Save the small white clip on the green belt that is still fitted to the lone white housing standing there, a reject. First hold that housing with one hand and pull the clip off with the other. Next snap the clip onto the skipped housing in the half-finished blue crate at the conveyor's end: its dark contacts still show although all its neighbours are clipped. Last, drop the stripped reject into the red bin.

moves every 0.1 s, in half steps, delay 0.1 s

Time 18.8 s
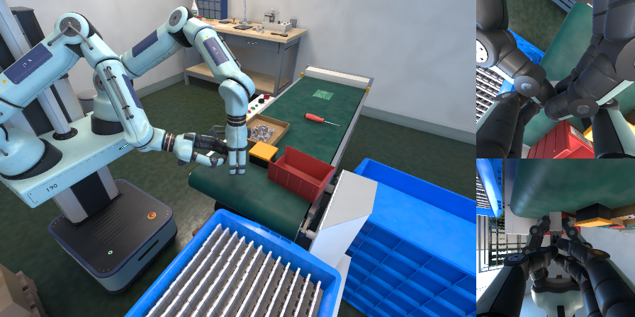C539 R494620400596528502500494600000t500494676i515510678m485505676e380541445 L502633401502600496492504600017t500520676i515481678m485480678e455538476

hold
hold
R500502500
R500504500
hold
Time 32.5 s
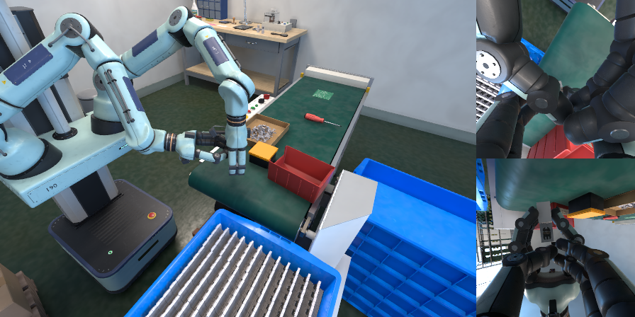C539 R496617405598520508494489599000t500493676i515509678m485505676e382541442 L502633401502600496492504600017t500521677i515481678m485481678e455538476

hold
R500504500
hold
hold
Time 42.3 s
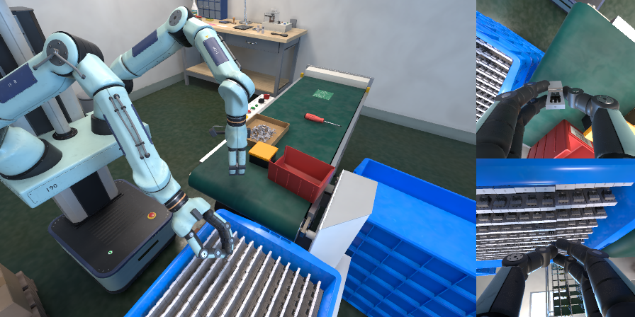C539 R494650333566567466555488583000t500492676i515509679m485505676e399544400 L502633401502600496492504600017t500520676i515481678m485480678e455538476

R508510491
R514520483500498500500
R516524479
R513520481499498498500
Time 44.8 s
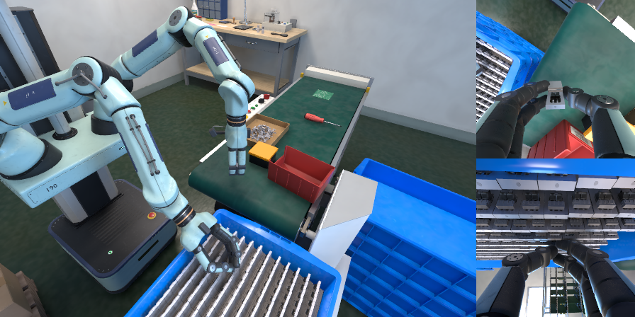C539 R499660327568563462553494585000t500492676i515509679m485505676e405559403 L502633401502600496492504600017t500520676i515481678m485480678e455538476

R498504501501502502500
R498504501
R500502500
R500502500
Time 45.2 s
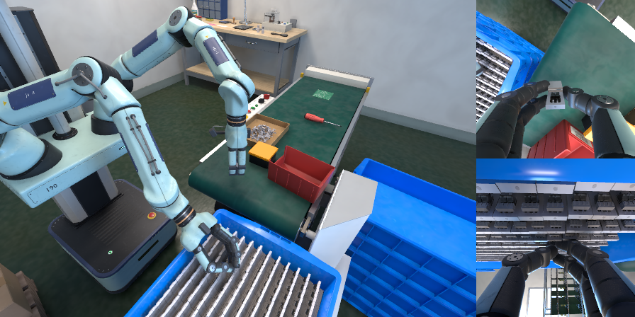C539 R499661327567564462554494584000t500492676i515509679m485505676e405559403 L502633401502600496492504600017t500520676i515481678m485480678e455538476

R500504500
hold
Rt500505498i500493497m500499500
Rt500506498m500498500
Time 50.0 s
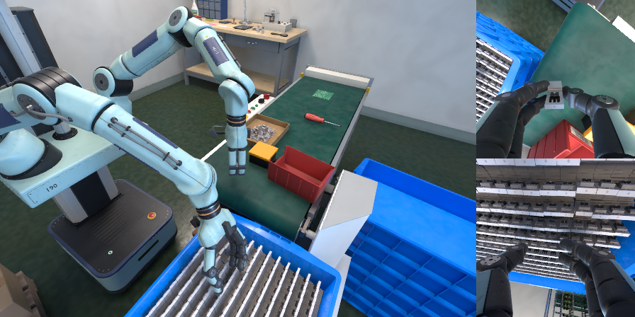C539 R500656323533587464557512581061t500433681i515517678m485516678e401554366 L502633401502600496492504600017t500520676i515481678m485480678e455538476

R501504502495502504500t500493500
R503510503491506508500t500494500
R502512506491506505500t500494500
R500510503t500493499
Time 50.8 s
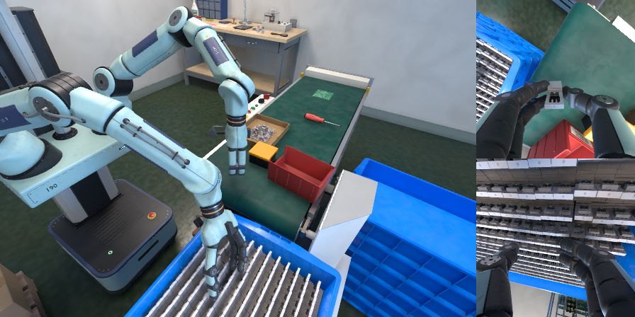C539 R500660324529586458559518579078t500416679i515516678m485516678e403558371 L502633401502600496492504600017t500520676i515481678m485480678e455538476

R500506500t500494499
R500508500t500495499
R500510500t500494498
R499510498t500493497
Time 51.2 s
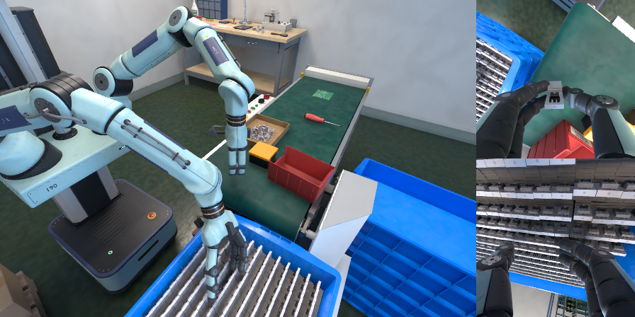C539 R501660324529586458559518579084t500409677i515514677m485516678e404559371 L502633401502600496492504600017t500520676i515481678m485480678e455538476

R497512497
R497514497
R499516498
R499516498
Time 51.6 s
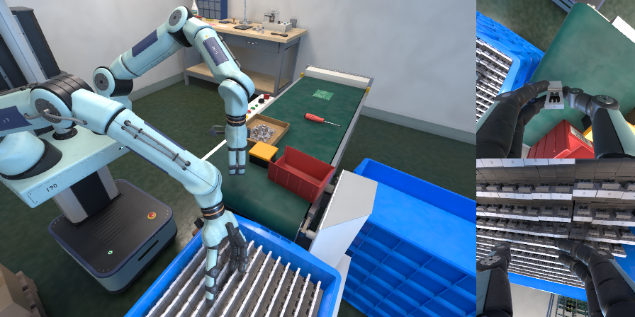C539 R501661324530586458559518579088t500404675i515511675m485516678e404559371 L502633401502600496492504600017t500520676i515481678m485480678e455538476

hold
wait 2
R497514497
R497516497
R497518497
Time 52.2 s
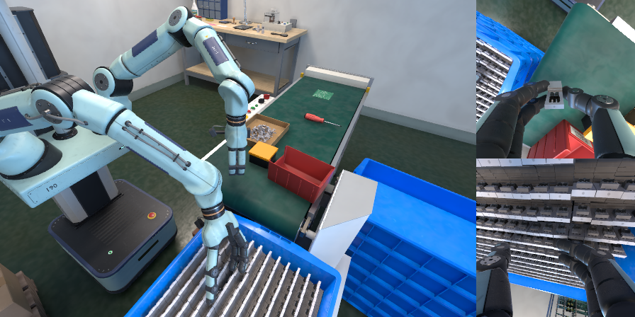C539 R501661324530586458559518579087t500403675i515510675m485516678e404560371 L502633401502600496492505600017t500520676i515481678m485480678e455538476

R497520497
R497520497
R497520497
Ri500503501
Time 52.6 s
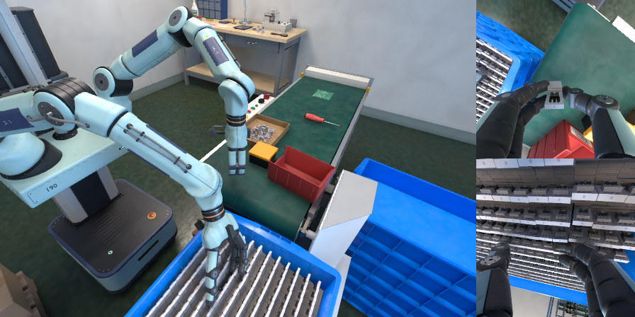C539 R501663324529586458559518579088t500403675i515513676m485516678e404561371 L502633401502600496492504600017t500520676i515481678m485480678e455538476

hold
Rm500501500
R499506498
hold
R499504498i500503502m500502501
R500502500
R500500500
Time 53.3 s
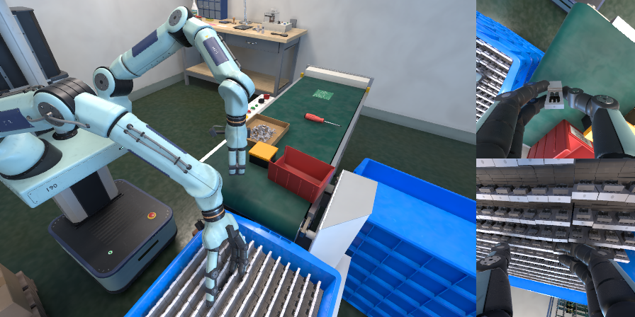C539 R501663324529586458559518579089t500403675i515513676m485517678e404561371 L502633401502600496492504600017t500520676i515481678m485480678e455538476

hold
Ri499502501m500501500
Ri499502501
Ri500504501m500494500
Rm500484493
Rm500485493
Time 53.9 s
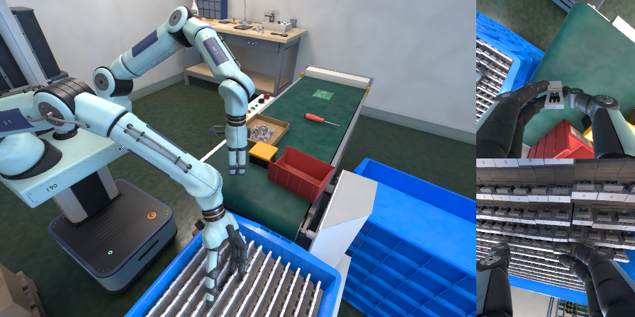C539 R501663324529586458559518579087t500403675i515512676m485514678e404561371 L502633401502600496492504600017t500520676i515481678m485480678e455538476

Rm500490495
Rm500494497
hold
Ri500502501
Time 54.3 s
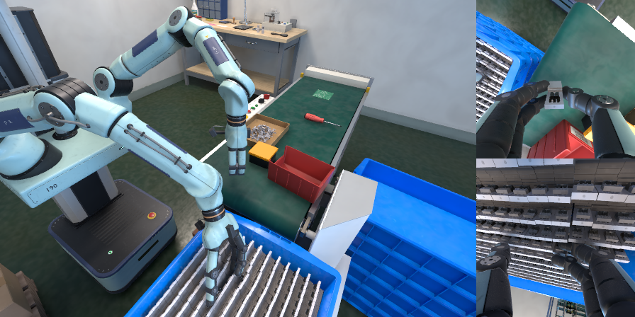C539 R501663324529586458559518579082t500403675i515515677m485501671e404561371 L502633401502600496492504600017t500520676i515481678m485480678e455538476

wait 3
Rt500488493
Rt500481488
Rt500482488
hold
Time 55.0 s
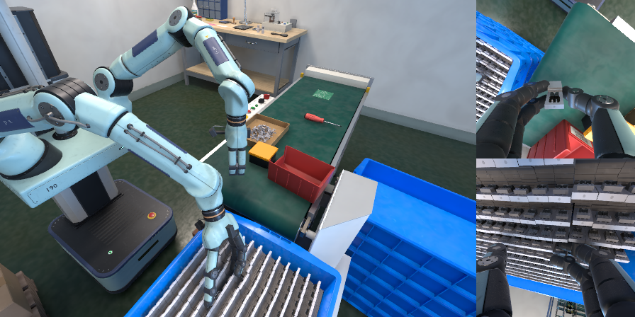C539 R501663324529586458559518579098t500387665i515515677m485500671e404561371 L502633401502600496492504600017t500520676i515481678m485480678e455538476

hold
hold
hold
hold
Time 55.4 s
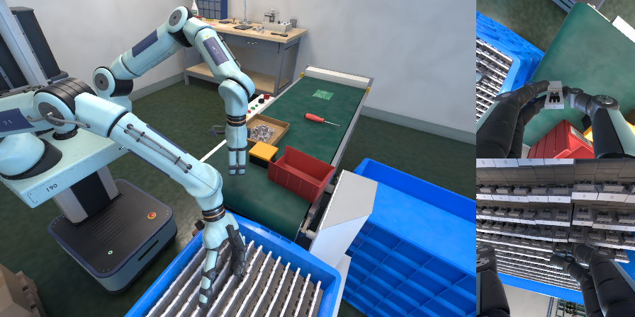C539 R501663324529586458559518579102t500383662i515515677m485500671e404561371 L502633401502600496492504600017t500520676i515481678m485480678e455538476

Rt500501501
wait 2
R498500501
R498498501
R496492501
R494486502
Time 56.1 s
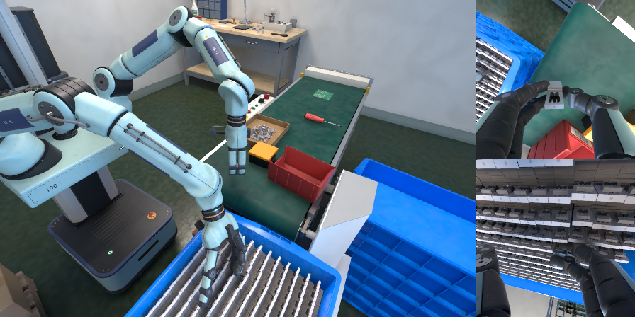C539 R500663324529586458559518579102t500384663i515516678m485500671e404560371 L502633401502600496492504600017t500520676i515481678m485480678e455538476

R495482504501500502500
R497482503504498502500
R499480496511496504500
R501480492518494506500
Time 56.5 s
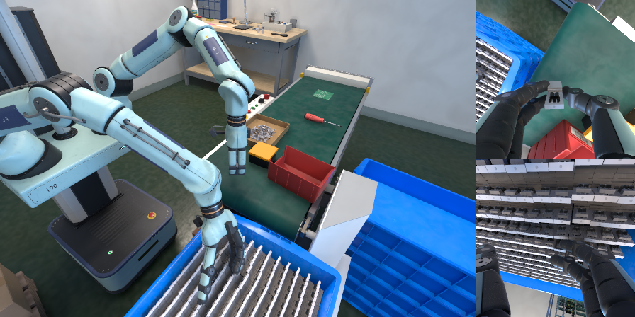C539 R500659325529587460558517580101t500384663i515516678m485500671e402557368 L502633401502600496492504600017t500520676i515481678m485480678e455538476

R504482486525492508500
R509484482530492508500
R510488481531492506500
R508494485525494502500
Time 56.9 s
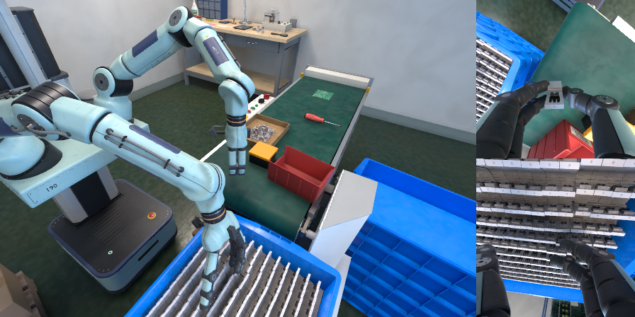C539 R501656322525594479553505585102t500384663i515516678m485500671e401565356 L502633401502600496492504600017t500520676i515481678m485480678e455538476

R505498491517496502500
R503500495510498502500
hold
hold
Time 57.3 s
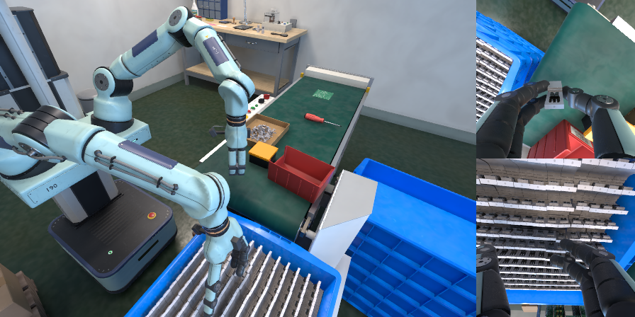C539 R502655321524597490551496586101t500385663i515516678m485500671e402572353 L502633401502600496492504600017t500520676i515481678m485480678e455538476

hold
R497506503496502501500
R497514505494504502500
R499516506494504502500 Lt500477490i500518493
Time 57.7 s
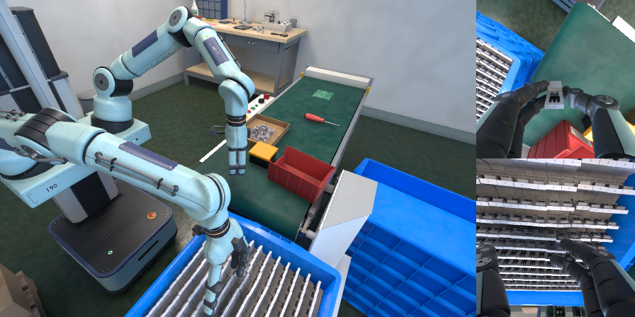C539 R501656321523597488552498586101t500385663i515516678m485500671e402571354 L502633401502600496492504600017t500520676i515481678m485480678e455538476

R501516502
R500512500498500501500
R500510500498500501500
R502508499
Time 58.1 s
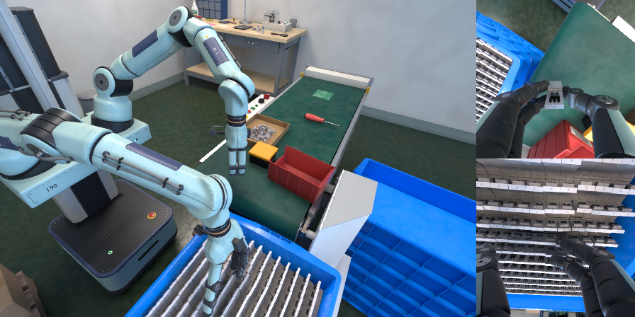C539 R501659321522596486553501585101t500385663i515516678m485500671e403573355 L502633401502600496492504600017t500520676i515481678m485480678e455538476

R502506499
R500504500
R500504500
hold
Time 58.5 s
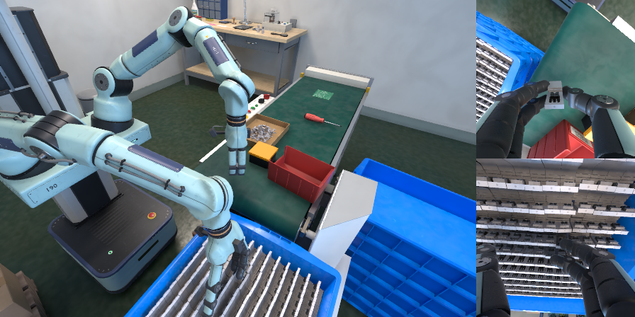C539 R502660321522596485553501585101t500385663i515516678m485500671e403574355 L502633401502600496492504600017t500520676i515481678m485480678e455538476

hold
R500506500
R500510500
R500512500
R500516500
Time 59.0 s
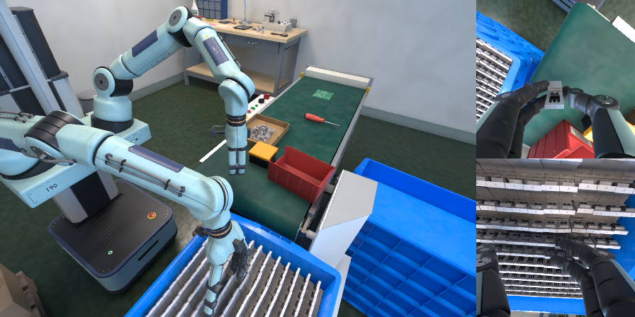C539 R502661321522596485553501585101t500384663i515515677m485500671e403574355 L502633401502600496492504600017t500520676i515481678m485480678e455538476

R500518500
R499520498
R499520498
R499522498
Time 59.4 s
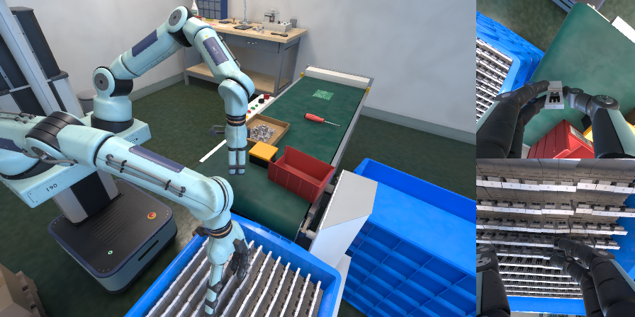C539 R502661322522596486553500585100t500385663i515513675m485500671e403575355 L502633401502600496492505600017t500520676i515481678m485480678e455538476

R499522498
R499522498
hold
hold
R496526495500500503500
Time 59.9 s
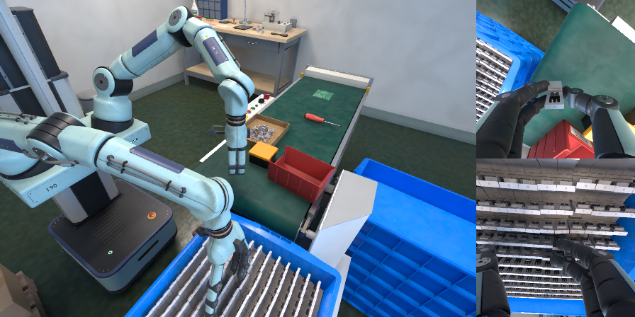C539 R503662322523596486553500585099t500385663i515511674m485500671e404576356 L502633401502600496492505600017t500520676i515481678m485480678e455538476

R494528492498500504500
R494522492
R494514492
R493504495
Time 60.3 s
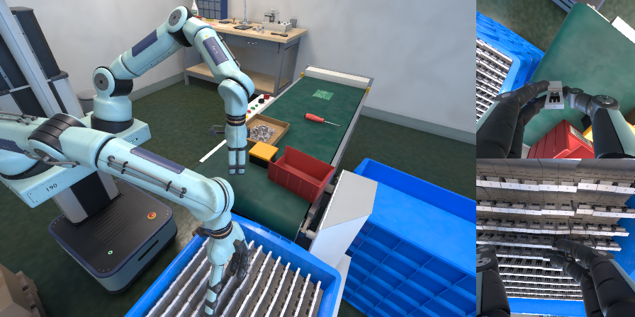C539 R502662322522597486553501585098t500385663i515510673m485500671e404576356 L502633401502600496492505600017t500520676i515481678m485480678e455538476

R495494497
R496482498t500501500
R500468500
R504458499
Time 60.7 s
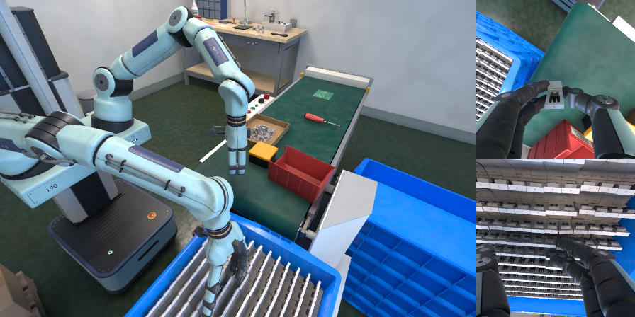C539 R501659321521597485553502585100t500385663i515516678m485500671e403573356 L502633401502600496492504600017t500520676i515481678m485480678e455538476

R506460498
R505470496t500502502
R503480497
R502490499t500501501
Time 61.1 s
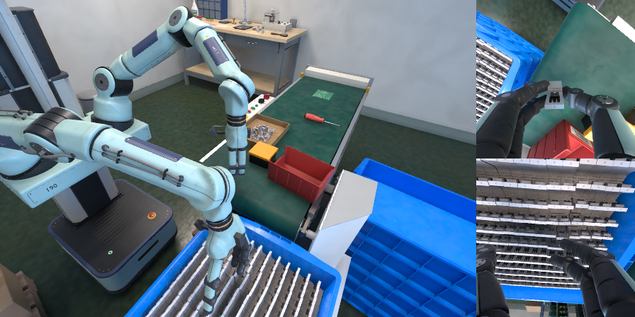C539 R502652320521597485553502585100t500386664i515516678m485500671e403573356 L502633401502600496492504600017t500520676i515481678m485480678e455538476

Rt500498498
Rt500497498
Rt500498499
R499498498 L503494500
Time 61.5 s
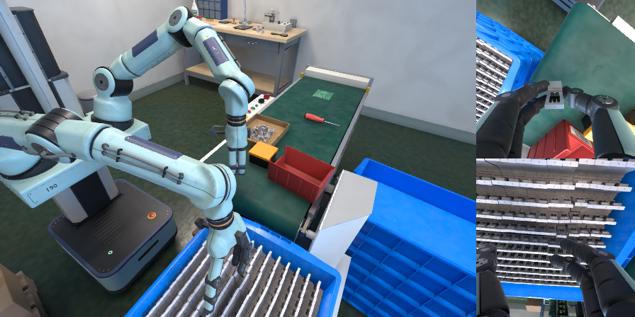C539 R502651320521597485553502585101t500385663i515516678m485500671e403573357 L502633401502600496492504600017t500520676i515481678m485480678e455538476

R492488499 L514468501497488497500
R483476498 L531438503493474495500
R479468500 L556422508488462495500
R480468498 L580424511486456493500
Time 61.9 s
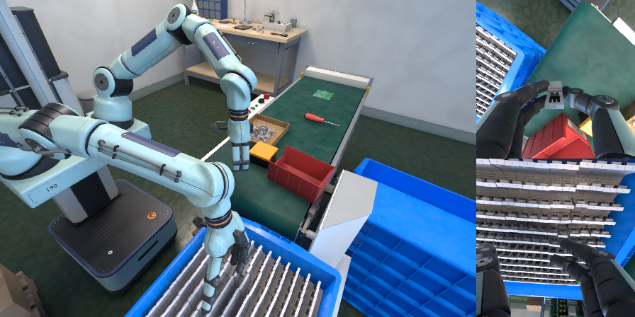C539 R500647320521597485553502585101t500385663i515516678m485500671e401565355 L506624401505600493480508598017t500520676i515481678m485480678e453535477

R480470498t500499499 L602448516486454493500
R477468498 L612472516485456494500
R477468498 L619488518488460495500
R482470500 L618494519488460495500
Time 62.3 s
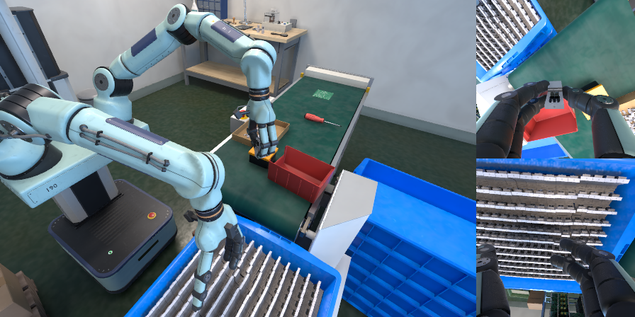C539 R496641320521597485553502585102t500384663i515516678m485500671e396555354 L529614405512598485450519585017t500520676i515481678m485480678e456541474

R483472498 L607502515488462492500
R483476498 L597510513488462492500
R484478500 L583530509489468493500
R486480499 L562566500
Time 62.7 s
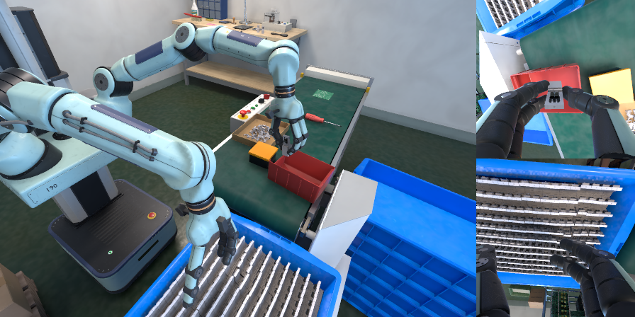C539 R492635319521597485553502585102t500384662i515516678m485500671e393549353 L551615408520596481430527566017t500520676i515481678m485480678e462554466

R486480499 L540592495
R489484499 L523588494
R489486499 L510570494e512536505
R490486501 L505552493
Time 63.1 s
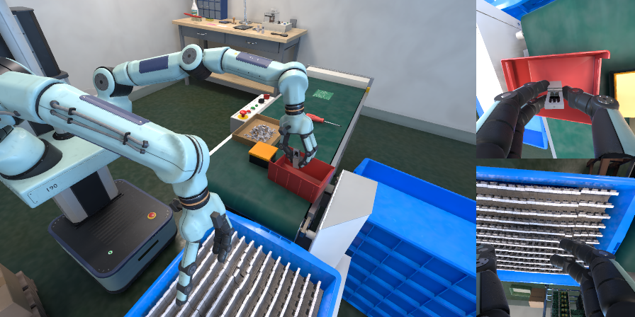C539 R490631319521597485553502585102t500384662i515516678m485500671e391545353 L558631407522596481427529562017t500520676i515481678m485480678e465566463

R493488498 L505536496
R496494498 L502516499
hold
hold
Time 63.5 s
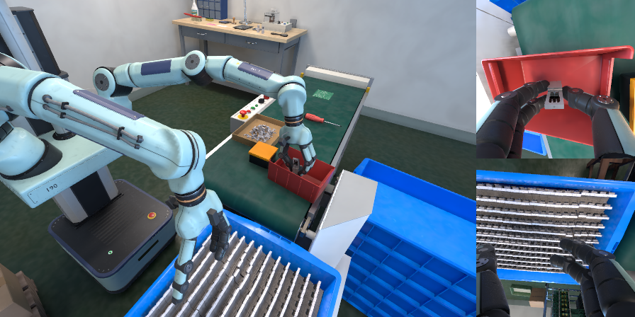C539 R488629319521597485553502585102t500384662i515516678m485500671e390544353 L559638407522596481428529562017t500520676i515481678m485480678e466569464

hold
Lt500486495i500511496m500511497
L500500500t500498499i500502499m500502499
Lt500501500i500499500m500499500
hold
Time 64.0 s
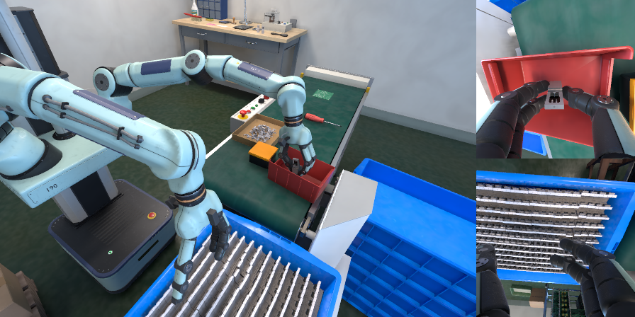C539 R488630319521597485553502585102t500384662i515516678m485500671e390544353 L559638407522596481428529562020t500521677i515480678m485479678e466569464

Lt500500499i500499500m500499500
Lt500501500
Lt500504500i500496500m500496500
Lt500508500i500492500m500492500
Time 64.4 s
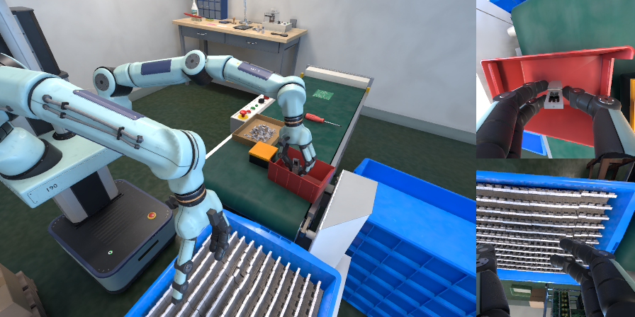C539 R488630319521597485553502585102t500384662i515516678m485500671e390544353 L559638407522596481428529562023t500523676i515478678m485478678e466569464

Lt500510500i500490500m500491500
Lt500507500i500493500
hold
hold
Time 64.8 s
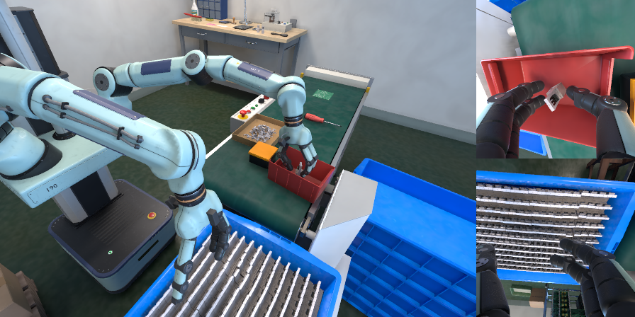C539 R488630319521597485553502585102t500384662i515516678m485500671e390544353 L559638407522596481428529562041t500533677i515469678m485469678e466569464

hold
hold
L498472501500498500500
L495440504
L492410506
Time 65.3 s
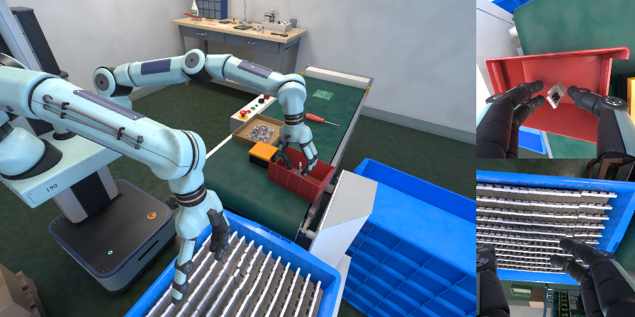C539 R488630319521597485553502585102t500384662i515516678m485500671e390544353 L559632407523596481427530562042t500533677i515468678m485468678e465566463

L486402512
L473406517
L460414523
L456426529
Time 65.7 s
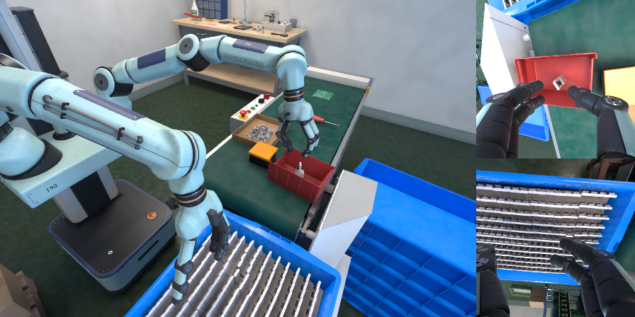C539 R488630319521597485553502585102t500384662i515516678m485500671e390544353 L553612410523595481427530562042t500533677i515468678m485468678e461552469

L455438527
L460454523e478450545
L467464520e483464535
L481480511e490480519
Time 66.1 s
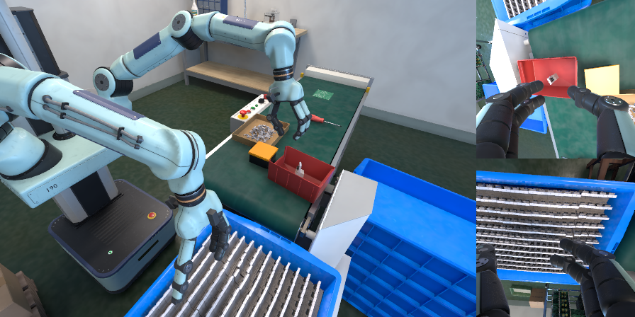C539 R488630319521597485553502585102t500384662i515516678m485500671e390544353 L545601415523595481427530562042t500533677i515468678m485468678e456539479

L493492504
hold
L500500500
hold
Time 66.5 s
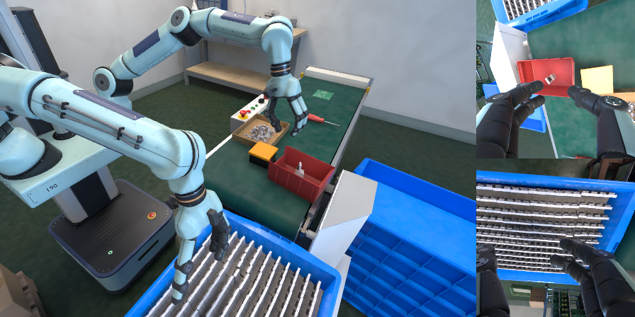C539 R488630319521597485553502585102t500384662i515516678m485500671e390544353 L544600416522596481427529562042t500533677i515468678m485468678e455538480

hold
hold
hold
hold
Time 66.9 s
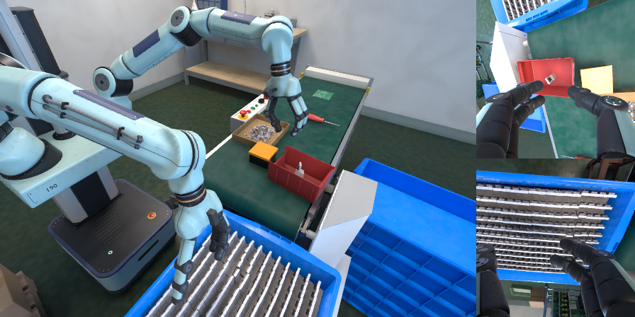C539 R488630319521597485553502585102t500384662i515516678m485500671e390544353 L544600416522596481427529562042t500533677i515468678m485468678e455538479

hold
hold
hold
hold
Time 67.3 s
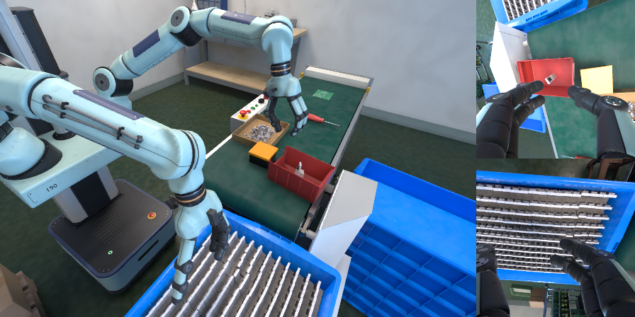C539 R488630319521597485553502585102t500384662i515516678m485500671e390544353 L544600416522596481427529562042t500533677i515468678m485468678e455538479

done
